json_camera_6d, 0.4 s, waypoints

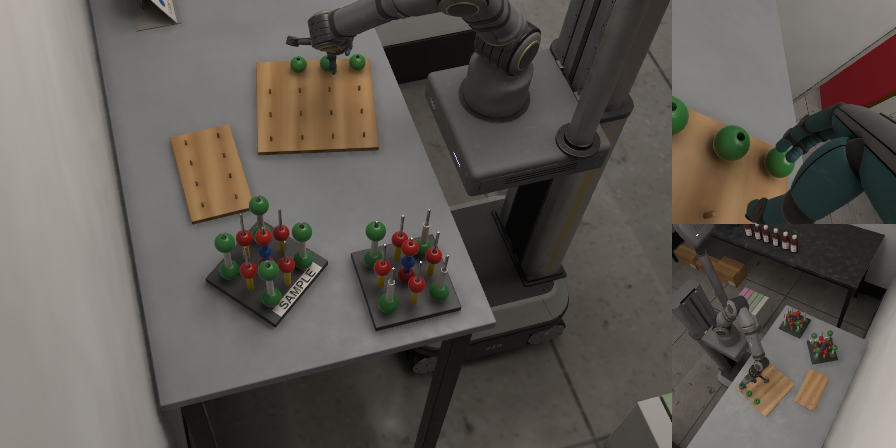R 6 -356 1893, 0 54 84, 36 -78 51, 47, tips 12 9 104, 18 69 105, 4 69 105. Base. Camera 1484, 1 -54 -84
{"arm": {"position": [0.006, -0.356, 1.893], "rotation": [-0.934, -0.302, 0.190, 0.357, -0.784, 0.508], "gripper": 0.047, "thumb": [0.012, 0.009, 0.104], "index": [0.018, 0.069, 0.105], "middle": [0.004, 0.069, 0.105]}, "base": [0.000, 0.000, 0.000]}

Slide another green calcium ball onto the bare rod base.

{"arm": {"position": [0.001, -0.378, 1.914], "rotation": [-0.911, -0.354, 0.213, 0.413, -0.764, 0.496], "gripper": 0.047, "thumb": [0.012, 0.009, 0.104], "index": [0.017, 0.070, 0.105], "middle": [0.004, 0.069, 0.105]}, "base": [0.000, 0.000, 0.000]}
